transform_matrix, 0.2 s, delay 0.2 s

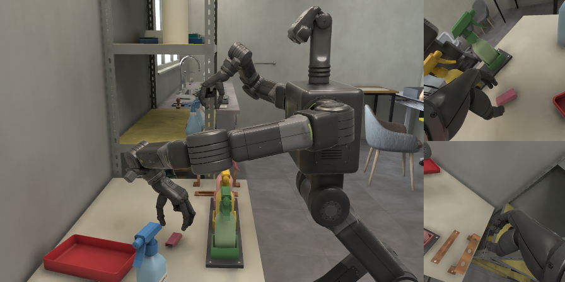R 340 -261 340, 0 0 -100, 100 0 0, 27, tips 15 26 125, 24 68 125, 7 68 125, -10 40 66, -22 39 59. L 440 166 60, 0 0 -100, 97 -24 0, 53, tips 15 -13 124, 24 -80 125, 7 -81 125, -10 -40 66, -21 -39 59. Base. Camera 302 1096 564, 3 -96 -26, -100 -3 0
right matrix: 0.003 1.000 0.000 0.340 1.000 -0.003 0.005 -0.261 0.005 0.000 -1.000 0.340; gripper: 0.027; thumb: 0.015 0.026 0.125; index: 0.024 0.068 0.125; middle: 0.007 0.068 0.125; ring: -0.010 0.040 0.066; little: -0.022 0.039 0.059
left matrix: 0.240 0.971 0.000 0.440 0.971 -0.240 0.004 0.166 0.004 -0.001 -1.000 0.060; gripper: 0.053; thumb: 0.015 -0.013 0.124; index: 0.024 -0.080 0.125; middle: 0.007 -0.081 0.125; ring: -0.010 -0.040 0.066; little: -0.021 -0.039 0.059
base: 0.000 0.000 0.000

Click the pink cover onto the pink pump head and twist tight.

right matrix: 0.003 1.000 0.001 0.341 1.000 -0.003 0.005 -0.262 0.005 0.001 -1.000 0.340; index: 0.023 0.068 0.126; middle: 0.006 0.068 0.125; little: -0.021 0.039 0.059
left matrix: 0.244 0.970 0.000 0.440 0.970 -0.244 0.004 0.166 0.004 -0.001 -1.000 0.040; gripper: 0.029; thumb: 0.015 -0.026 0.124; index: 0.024 -0.068 0.125; middle: 0.007 -0.069 0.125; little: -0.021 -0.040 0.059
